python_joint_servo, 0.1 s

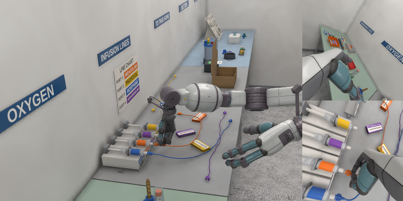R joints 100 30 -55 61 -114 97 -43, 954 -240 74, 29 61 -73, -28 -68 -68, 0, tips 22 46 133, 28 67 136, 9 55 84. L joints 83 64 -27 144 43 -98 143, 637 268 381, 75 -49 -44, -46 -87 18, 119, tips 21 13 152, 30 -130 154, 6 -130 154. Torso joints 410. Base. Camera 734 1191 907, 16 -91 -38, -99 -14 -7
right.servo_j([1.745, 0.526, -0.965, 1.061, -1.994, 1.690, -0.755])
right.gripper.move(0.000)
right.move_thumb(0.022, 0.046, 0.133)
right.move_index(0.028, 0.067, 0.136)
right.move_middle(0.009, 0.055, 0.084)
left.servo_j([1.456, 1.125, -0.475, 2.505, 0.749, -1.704, 2.501])
left.gripper.move(0.119)
left.move_thumb(0.021, 0.013, 0.152)
left.move_index(0.030, -0.130, 0.154)
left.move_middle(0.006, -0.130, 0.154)
torso.move(0.410)
base.move(0.000, 0.000, 0.000)

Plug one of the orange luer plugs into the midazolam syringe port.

right.servo_j([1.747, 0.523, -0.966, 1.053, -1.996, 1.688, -0.758])
right.move_thumb(0.024, 0.049, 0.132)
right.move_index(0.029, 0.062, 0.134)
right.move_middle(0.009, 0.055, 0.082)
left.servo_j([1.455, 1.124, -0.475, 2.503, 0.748, -1.703, 2.500])
